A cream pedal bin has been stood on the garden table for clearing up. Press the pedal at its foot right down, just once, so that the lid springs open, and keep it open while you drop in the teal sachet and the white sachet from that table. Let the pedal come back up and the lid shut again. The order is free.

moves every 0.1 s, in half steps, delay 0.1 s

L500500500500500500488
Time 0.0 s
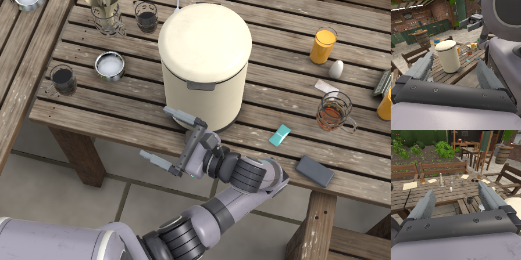C567 R473765362413513548546481587094e539824356 L391764316580507560553538424094e319827280

R513504511498502499500 L507508511498498499500
R533508531496504499500 L519522530494498498467
R557514555494504498500 L533538550490496498500
R576520572493506495500 L542550566486494497473
R589522584491508495500 L547556575486494497500
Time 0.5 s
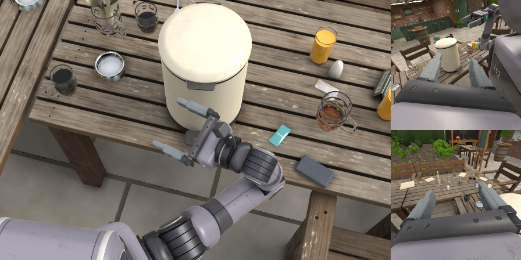C567 R483768373415516551548483586094e537829356 L397771326578509561556532424040e322830283

R592524587491510495500e511516476 L548558577486494497483
R593524589491510495500e522508468 L548560577484492496500
R594522588491510495500e529494466 L548558577484492496488
R592522587491510495500e525484479 L546558577486494497500
R592522587491512495497e520476492 L546560577488494498495
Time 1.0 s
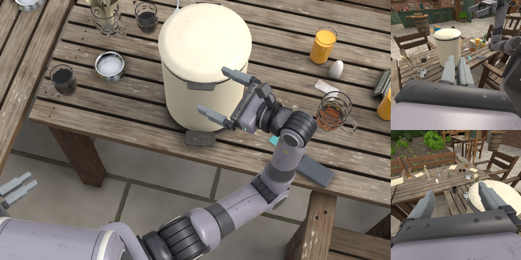C567 R508774396420524555554488583094e541830350 L410786346576515564561520423011e332837290

R591524589491512495500 L546558577488494498500
R588528590491512495489 L549558575486494497495
R586536591489512494500 L548558577488494498500
R581544592488514493472 L548558577490494498500
R573554593488516493500 L546558577490494498500
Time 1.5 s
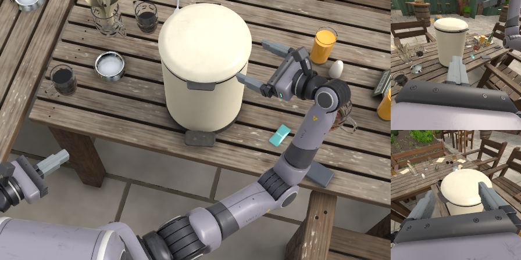C567 R531783420427534560562493578094e546821350 L423801366573520565565510425000e345841297

R562568591486518491460 L546558577488494498500
R549582588484518490460 L546558577488494498500
R532596580483520489460 L547556575490496498500
R518604573483522489500 L540548566492496497500
R509608569483522489486 L532536552494496498500
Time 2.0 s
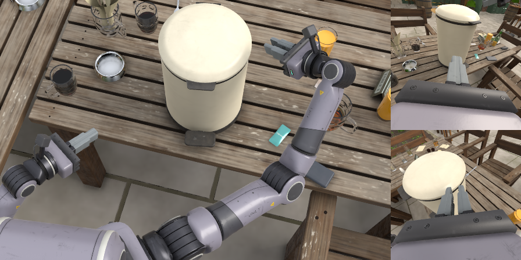C567 R542806441441549564573498569013e547816351 L435816386571525566568502427000e358842303

R503594556484518492500 L518524532
R502568541488514493500 L506510513498498499500
R502540524
R500514511499504497500
hold
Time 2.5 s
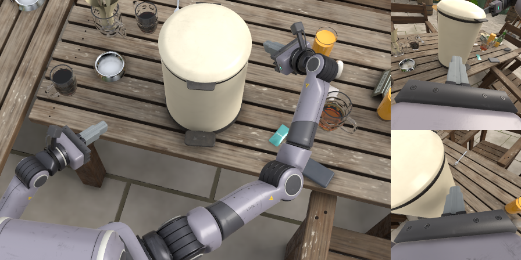C567 R543822451450557565579500561000e546816352 L438819390570526567569500427000e361841304

R500498500
hold
R500502500 L500502500
R500510500e500508500 L500508500e504512499
R500520500e500518500 L500520500e504522499
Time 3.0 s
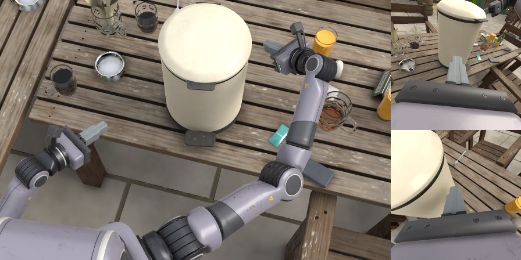C567 R543823451450557565579500561000e546816352 L438819390570526567569500428000e361842304

R500530500e500528500 L500530500e502532501
R500536500e500536500 L499536502e500538500
R500544500e500542500 L499544502e500542500
R500552500e498548499 L500552500e499546497
R500548500e498546499 L500548500e499544497
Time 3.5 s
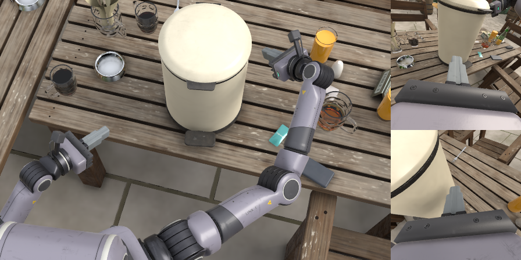C567 R543834451450557565579500561000e546826351 L438830390570526567569500428000e361853304

R500542500e500540500 L500542500e500542500
R500538500e500538500 L500538500e502540501
R500538500e499538502 L500538500e500540500
R500540500e499540502 L500540500e500540500
R500540500e500540500 L500540500e499540502
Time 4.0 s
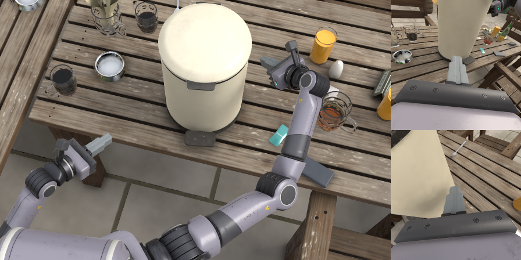C567 R543845451450557565579500561000e546837352 L438841390570526567569500428000e361864304

R500542500e500542500 L500542500e500542500
R500542500e500542500 L500544500e500542500
R500542500e500542500 L500542500e500542500
R500542500e500542500 L500542500e500542500
R500540500e500540500 L500540500e500542500
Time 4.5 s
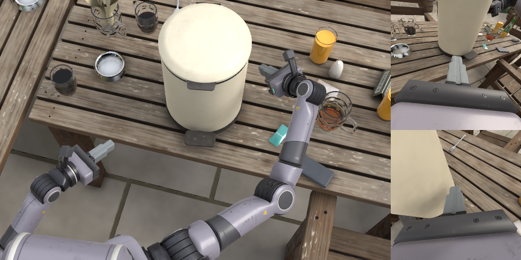C567 R543856451450557565579500561000e546849351 L438853390570526567569500428000e361875304

R500542500e500540500 L500540500e500540500
R500540500e500538500 L500538500e500538500
R500538500e500538500 L500538500e500538500
R500538500e500538500 L500540500e500538500
R500536500e500538500 L500536500e499538502
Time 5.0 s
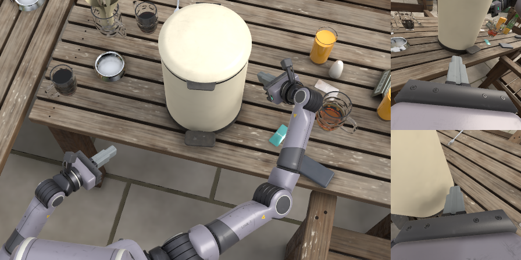C567 R543867451450557565579500561000e546859351 L438863390570526567569500428000e361885304

R500538500e500540500 L500538500e499540502
R500542500e500542500 L501542498e500542500
R500542500e500540500 L500542500e500542500
R500540500e500540500 L500540500e500540500
R500540500e500540500 L500540500e500540500
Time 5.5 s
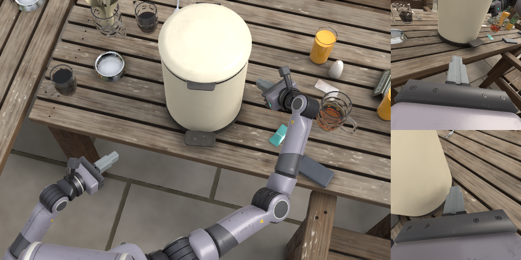C567 R543878451450557565579500561000e546870351 L438874390570526567569500428000e361896304

R500536500e499538502 L500536500e501538503
R500526500e501532503 L500526500e501534504
R500516500e501520503 L500516500e501522504
hold
L500500500
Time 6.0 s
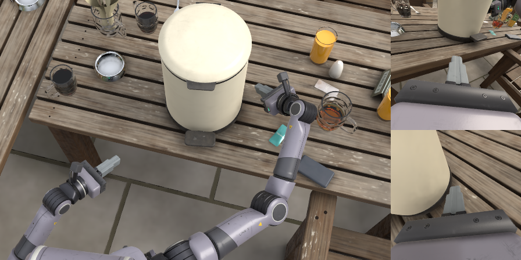C567 R543884451450557565579500561000e546877352 L438880390570526567569500428000e361903304

hold
hold
hold
R482502498
R463502497
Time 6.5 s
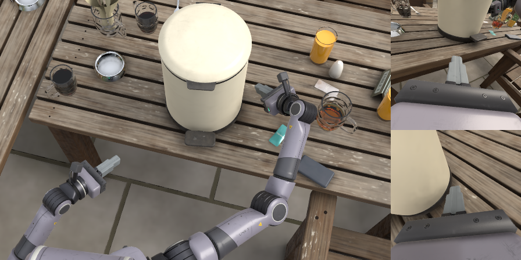C567 R541884451450557565579500561000e546878351 L438880390570526567569500428000e361903304

R456502497
R459500496
R453500495
R442502496
R428502493
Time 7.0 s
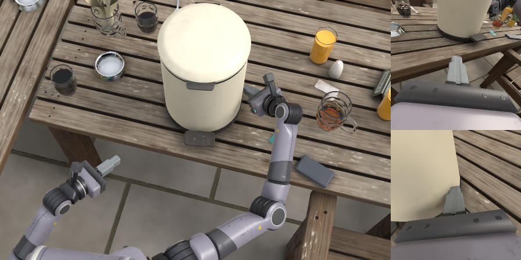C567 R530884450451557566580500560000e546883349 L438880390570526567569500428000e361903304

R422502493498496499500
R424502493
R426502492
R426502492
R426502494
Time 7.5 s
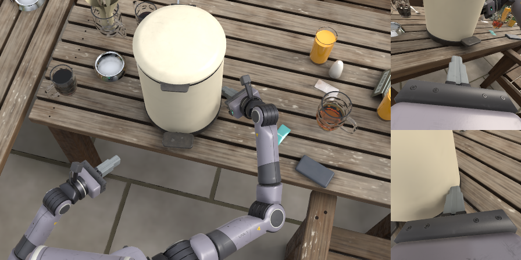C567 R513884448451558566580499560000e545886349 L438880390570526567569500428000e361903304

R424502491
R424502491
R428502493
R439502493
R462502494
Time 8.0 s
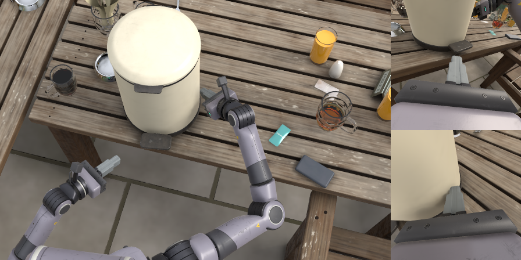C567 R497884446451558565580500560000e545884350 L438880390570526567569500428000e361903304

R480500497
hold
hold
hold
R520492503500502500500
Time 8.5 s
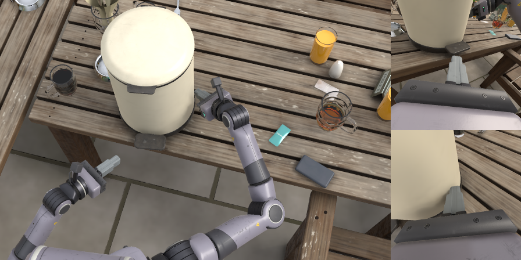C567 R495884446450557565580500561000e545884350 L438880390570526567569500428000e361903304

R547484506500508500510
R566486511502520501509
R567494514502530501515
R568498517503536499500
R564498517504538499512
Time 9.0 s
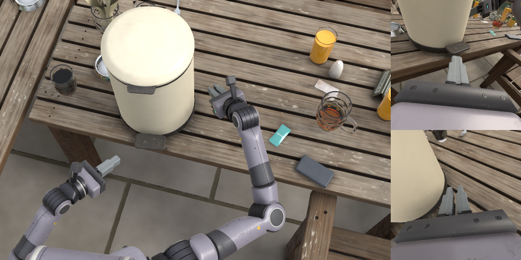C567 R510881449465556575590499543008e546886348 L438880390570526567569500428000e361903304

R562500516504538499500
R563500515503538499521
R564498513503538499500
R564498513504538499506
R564498513504538499500
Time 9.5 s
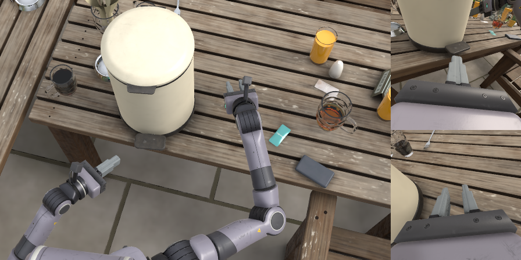C567 R527881453493553584599498510035e546887346 L438880390570526567569500428000e361903304

R562500512503538499507
R564498513503538499500
R564498511503538499507
R562498510503538499500
R562500510503538499507
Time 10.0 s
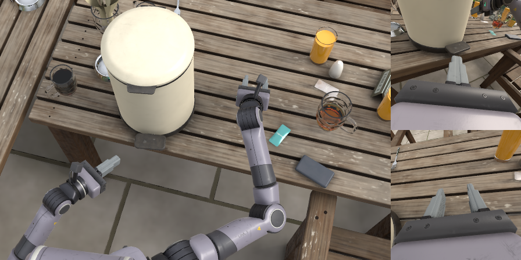C567 R544880456522551583597498475049e546884348 L438880390570526567569500428000e361903304

R563498508504538499500
R563498508504538499506
R563500508504536499500e507456515
R562500510503534499506e513434511
R552500508503526499500e511434510
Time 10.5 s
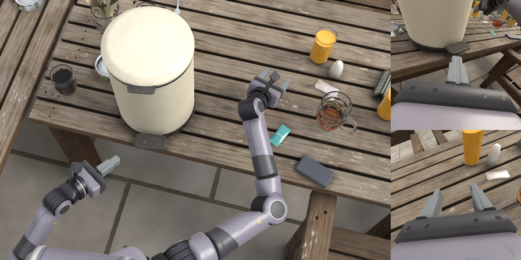C567 R561881459549549572583498445068e547874352 L438880390570526567569500428000e361903304

R537500509502518501500e505442508
R524506509502512501500e505436504
R530502507503510499500e503408503 Le500498500
R534504506501510498500e487366512
R539502510502512501503e463364525
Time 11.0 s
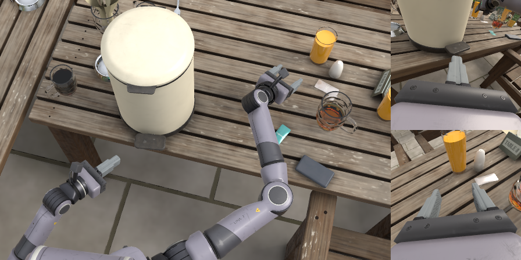C567 R571882461558547566575499434068e548851353 L438880390570526567569500428000e361903304

R545512523502510501500e453428542
R559520532501508503500e452480549
R559526530e457504548
R544518525500500500503 L500500500
R525512513
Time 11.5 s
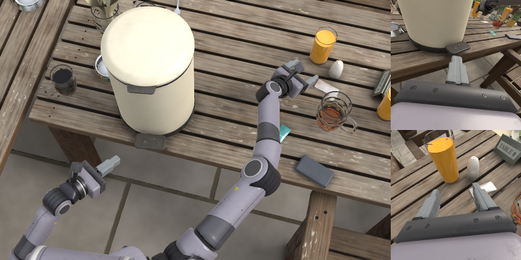C567 R584886468562547563571500430071e536842365 L438880390570526567569500428000e361903304

hold
hold
hold
hold
hold
R509522505501496498500
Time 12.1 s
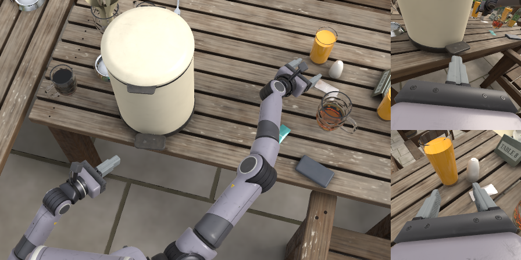C567 R585887468562547563571500430071e535843366 L438880390570526567569500428000e361903304

R518542509503490499500
R523550508503490499500
R517542506501492498500
R507532505
R504524501
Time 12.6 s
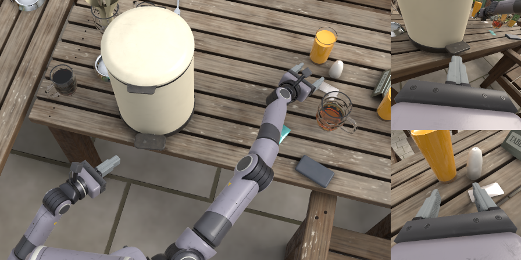C567 R589897470558546567576499435071e533850369 L438880390570526567569500428000e361903304

R500512500
hold
hold
hold
R482504504499498502500
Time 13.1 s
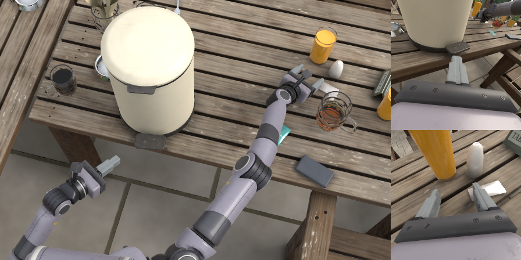C567 R589898470558545567576499435071e533851369 L438880390570526567569500428000e361903304

R462504510
R451504512499498502500
R446504512499498502500
R444504514499496504500
R446504514
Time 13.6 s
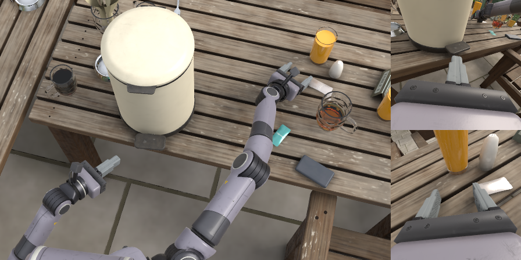C567 R577899473556547569578500437071e531847370 L438880390570526567569500428000e361903304

R448500513497496501500
R446498512497496501500
R452500510
R461500509499498502500
R476498506
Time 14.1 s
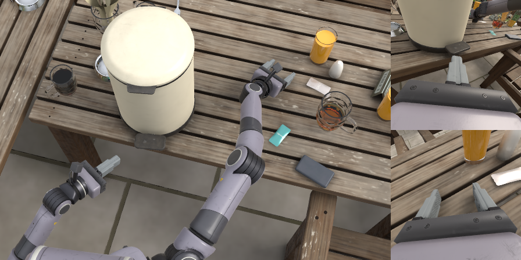C567 R564899476554548569579500439071e527844372 L438880390570526567569500428000e361903304

hold
hold
hold
R517486495
R533472491
R553476483500502500500
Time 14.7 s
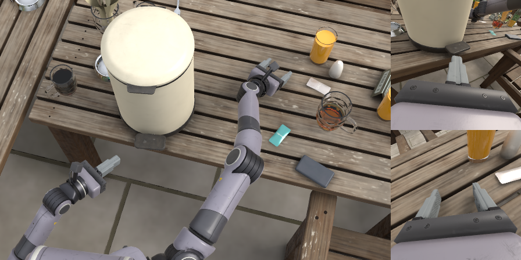C567 R566897476553549569579500439071e529843371 L438880390570526567569500428000e361903304

R565488479501504498500
R574496478503506497500
R573498480
R571504479503504499500
R565508479503504499500
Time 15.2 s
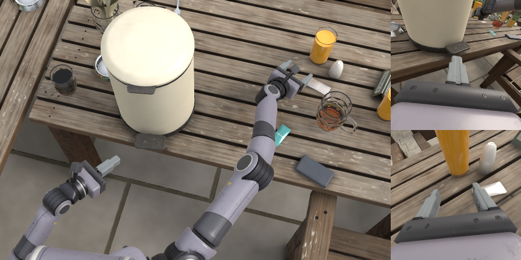C567 R583894471556547568577500437071e535847367 L438880390570526567569500428000e361903304

R541512487
R522518493501502498500
R509520499
R504518501
R500510500
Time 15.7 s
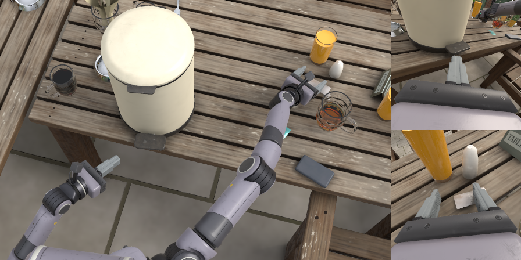C567 R592898468558545568576500435071e535850368 L438880390570526567569500428000e361903304

hold
R501508498
hold
R498508499
R486508503
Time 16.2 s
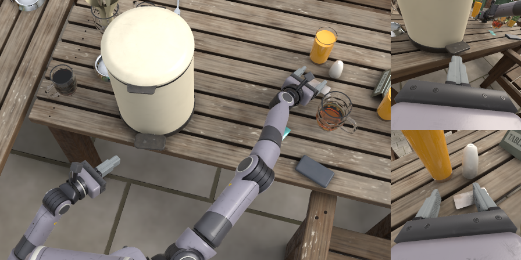C567 R591898468558545568576499435071e534850368 L438880390570526567569500428000e361903304

R472508507
R465508508
R462506510
R462506510
R462506510
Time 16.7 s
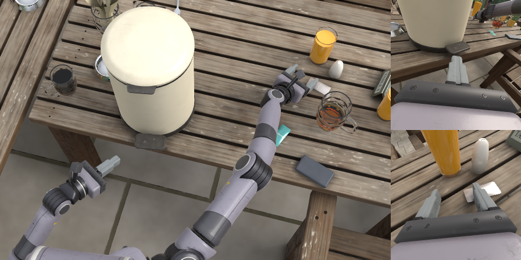C567 R583899471558545568576499435071e532848369 L438880390570526567569500428000e361903304

R462506510
R462506510
R464506510
R467506509
R477506504
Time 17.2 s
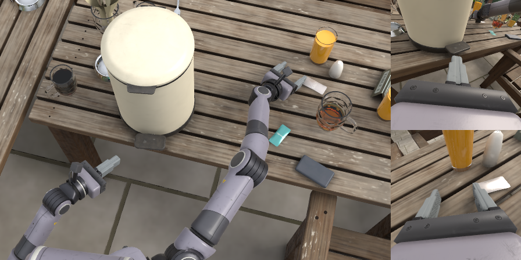C567 R574899473558545568576499435071e529846371 L438880390570526567569500428000e361903304

hold
hold
hold
R503488497
R512472491499502504507
R528466481499504504500
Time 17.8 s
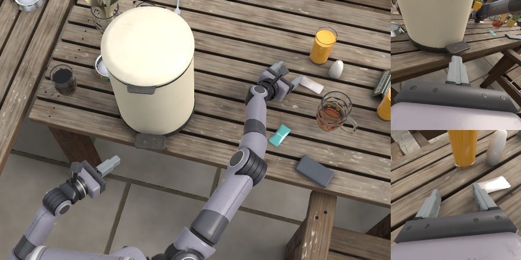C567 R573897473558546567576499435071e531844370 L438880390570526567569500428000e361903304

R540476472496506505517
R549488465493508506500
R550492463493508506506
R544496467493508506500
R536498473496508505500
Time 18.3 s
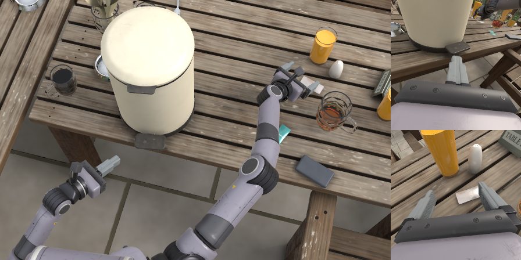C567 R585892465560551562572500431094e538843363 L438880390570526567569500428000e361903304

R520498486
R508500495
hold
hold
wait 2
R499498502
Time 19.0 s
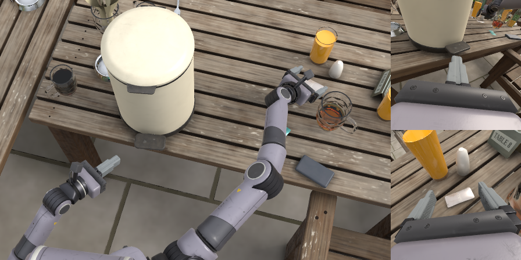C567 R588892462561553560570500429094e539844362 L438880390570526567569500428000e361903304

hold
hold
hold
Le486490503
Le462470510
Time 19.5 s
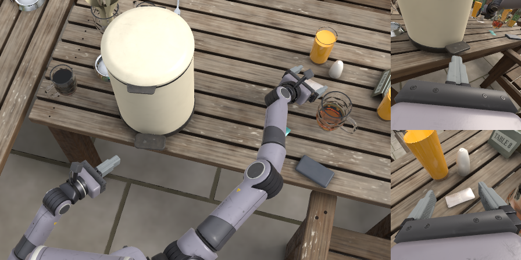C567 R588892463561553560570500429094e539844362 L438880390570526567569500428000e360903305

L497500501e448454513
Le446446514
Le450442514
L498498499500500500500e457438512
R502502501 L501498503e468440512
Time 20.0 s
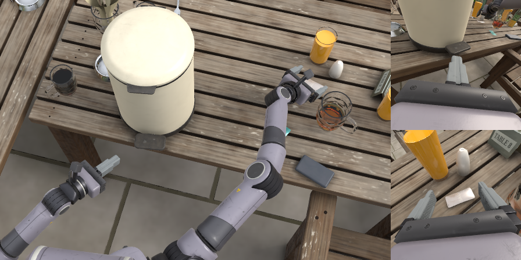C567 R588892463561553560570500429094e539844362 L438880390570526567569500428000e347889308

R506514507500498500500 L517502519e499456519
R511528510 L532506540500498500500e533478525
R511530510500498500500 L549506552e556476533
R507528509500498500500 L553506558e566470535
R504524506 L550512557502498501500e566476529
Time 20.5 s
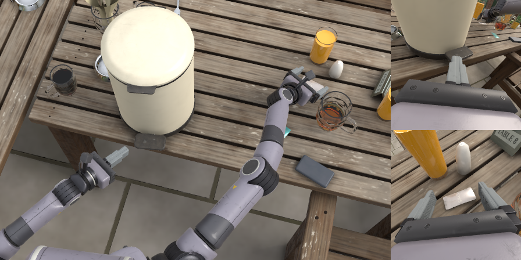C567 R590898465560553560571500430094e536847366 L447881400570526567569500428000e356879315

R501518503500500500479 L542518549
R500508500 L526524529
L509526512
L501530503
L502528501
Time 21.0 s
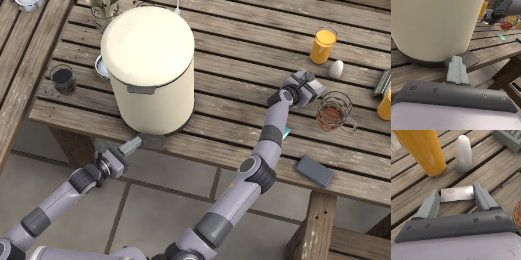C567 R591900465559553561571500430074e535849367 L453886407569524568570500428000e365879318

R500504500 L500538500
L496548501
L495556502
L494556504
L495550502
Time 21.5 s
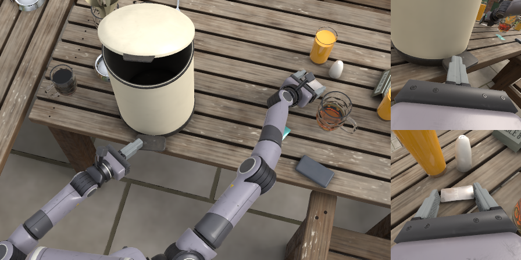C567 R591900464560553560571500430075e535849367 L454890407570521568570501428000e366882317

hold
hold
hold
hold
hold
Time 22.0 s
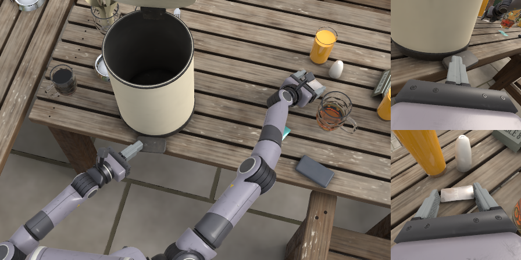C567 R591900464560553560571500430075e535849367 L454893407569524568570501428000e366883317

R492478497
R482450491
R475432487500498500500e537476456
R472432483e538486454
R472436483499496502500e537500456
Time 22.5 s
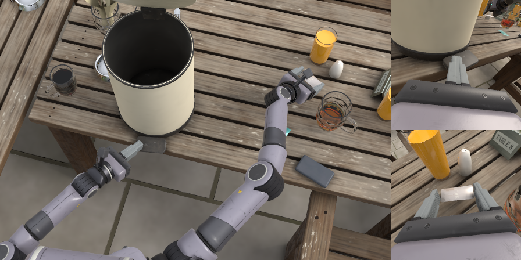C567 R586888462559553561572500430075e542844359 L454893407569524568570501428000e366882317

R467440486500492500500
R467450486500490500500
R461446486500488500500
R446432480502482501500e513450458
R434420471502478501500
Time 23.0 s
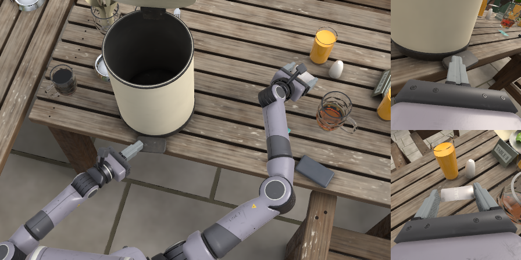C567 R574871458552553567579500439075e548839349 L454893407569524568570501428000e366882317

R430416466500476500500
R429420468500474500500
R426418471499474502500
R424416470501474503500
R424416470502474501500
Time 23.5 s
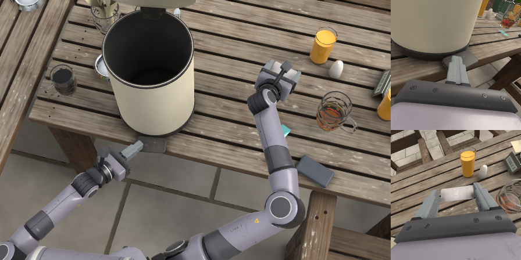C567 R555849448535552578591500458075e550826335 L454893407569524568570501428000e366882317

R426416469500474500500
R424416468500474500500
R424418468500476500500
R426418469500476500500
R426420471500474500500
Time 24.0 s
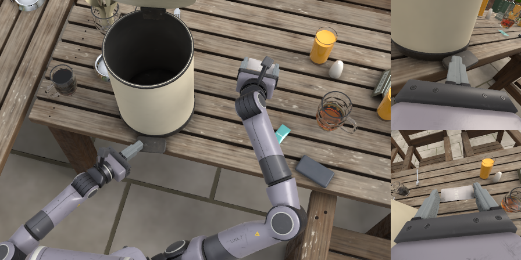C567 R535827439517552584598500480075e548820328 L454893407569524568570501428000e366882317

R424420468502474501500
R424422470500474500500
R418426474500472500500
R409434480500470500500
R402448488502470501500
